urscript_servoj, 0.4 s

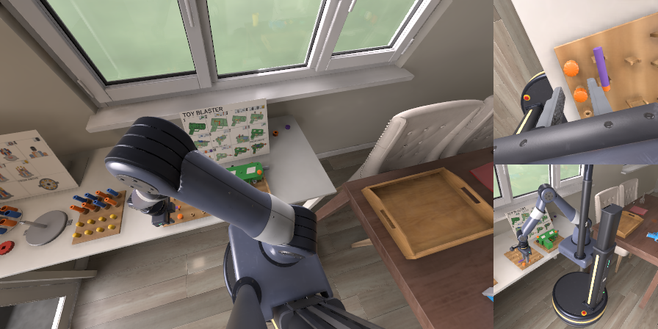R joints -64 52 90 0 38 -26, 261 409 807, 1 0 -100, 100 0 1, 36. Torso joints 507. Base. Head -13 58. Camera 8 140 1518, 52 -12 -85, -23 -97 0
servoj([-1.1163, 0.9012, 1.5657, -0.0078, 0.6677, -0.4514])
rq_move(171)
set_torso([0.507])
set_base([0.000, 0.000, 0.0000])
set_head([-0.2284, 1.0115])

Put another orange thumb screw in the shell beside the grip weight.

servoj([-1.1086, 0.8959, 1.5851, -0.0078, 0.6533, -0.4583])
set_base([0.000, 0.000, 0.0001])
